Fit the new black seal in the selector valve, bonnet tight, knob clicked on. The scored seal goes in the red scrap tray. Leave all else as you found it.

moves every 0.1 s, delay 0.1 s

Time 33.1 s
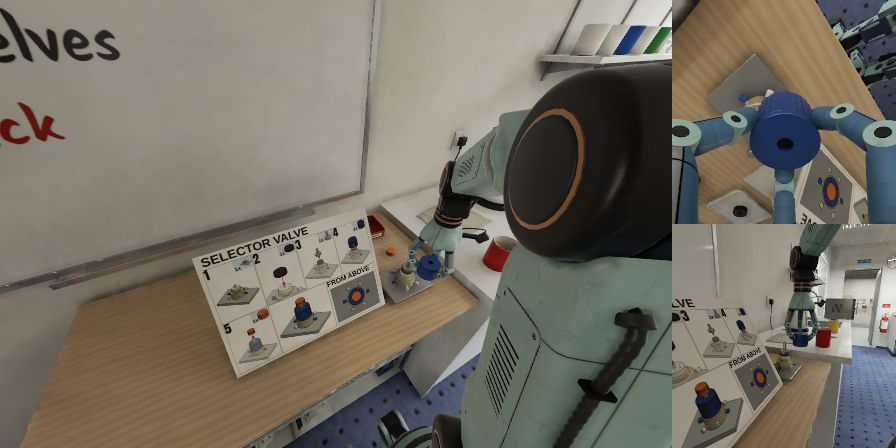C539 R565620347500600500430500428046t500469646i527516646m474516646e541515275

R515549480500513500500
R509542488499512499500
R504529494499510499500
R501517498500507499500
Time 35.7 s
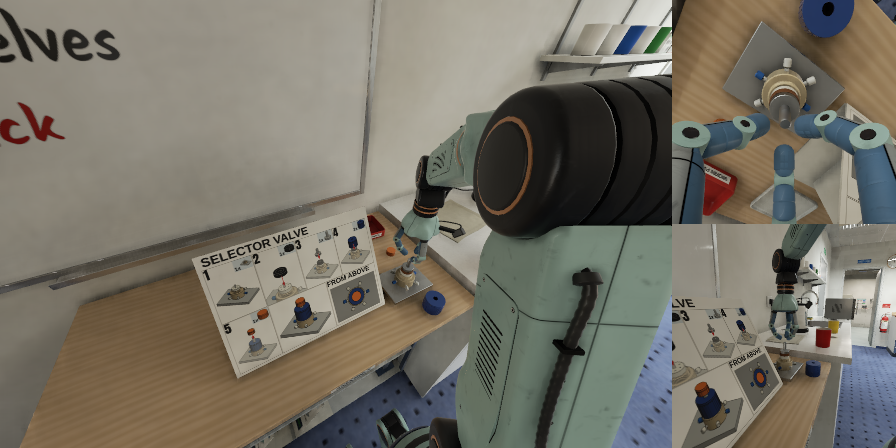C539 R555619360500600500416500446015t500482642i512507641m488507642e541518284

Rt500492505i511506506m489506506
R500501500t500495503
R500506500
R500511500t500504500i498499501m502499501
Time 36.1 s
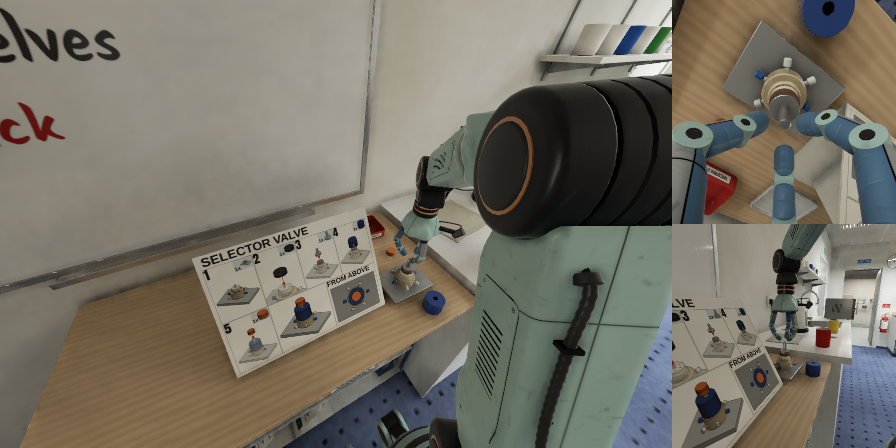C539 R555619360500600500416500447029t500476646i519511646m481511646e541518284

R500514500t500505500i496498500m504498500
R500514500m505497500
R500511500t500504500i496498500m504497500
R500508500t500504500i496498500m504497500
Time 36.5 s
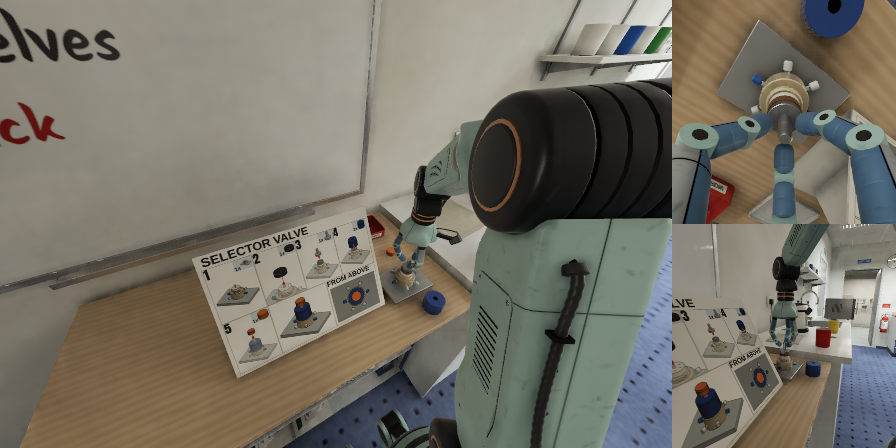C539 R555625360500600500416500446022t500480646i517510646m484509647e541519286

R500504500t500504500i496498500m505497500
R500502500t500504500i496497500m505498500
Rt500504500i496497500m505498500
Rt500504500i496497500m505497500
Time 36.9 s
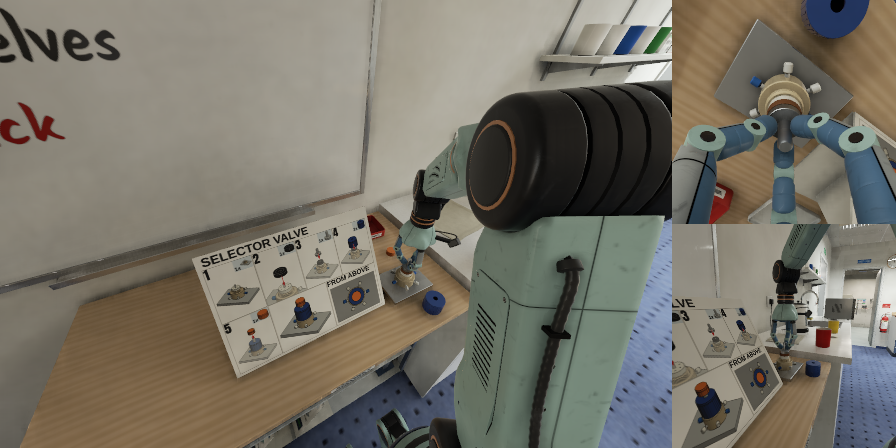C539 R555627360500600500416500446012t500485646i513507647m489506647e541519287

Rt500504500i500500499m501500499
R500500500t500501500i498499499m502499499
Rt500504498i492496496m509495495
Rt500509495i485492492m515491491
Rt500512493i482490489m518489488
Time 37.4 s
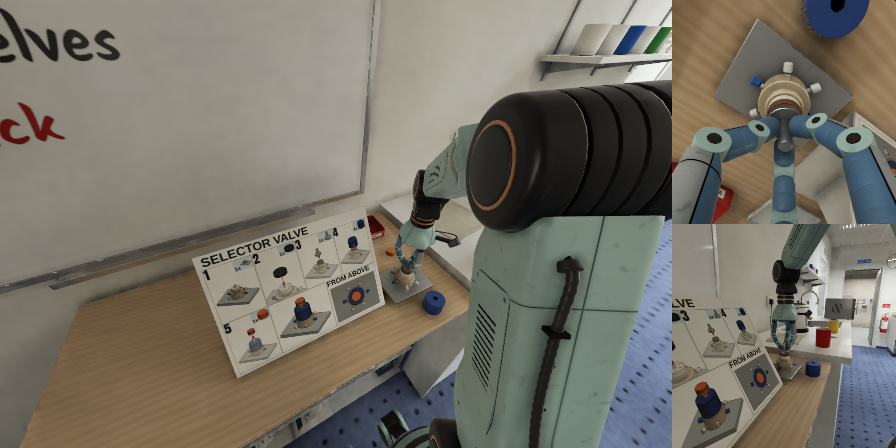C539 R555627360500600500416500446009t500488647i512506647m490506647e541519287

R500497500
R501492500m517491489
R502485500
R506480500500501500500
